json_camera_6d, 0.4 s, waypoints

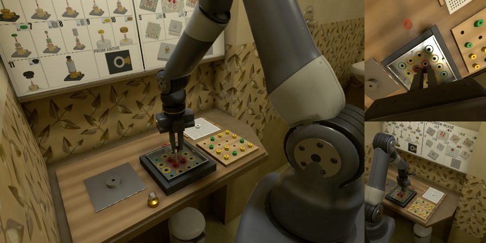R -17 81 726, 5 88 46, 94 -19 26, 12. Base. Camera 492, -5 -88 -47
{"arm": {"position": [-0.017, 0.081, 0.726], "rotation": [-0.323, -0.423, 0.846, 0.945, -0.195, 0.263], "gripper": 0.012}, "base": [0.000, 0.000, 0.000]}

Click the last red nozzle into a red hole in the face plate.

{"arm": {"position": [-0.015, 0.098, 0.735], "rotation": [-0.323, -0.423, 0.847, 0.945, -0.195, 0.263], "gripper": 0.000}, "base": [0.000, 0.000, 0.000]}
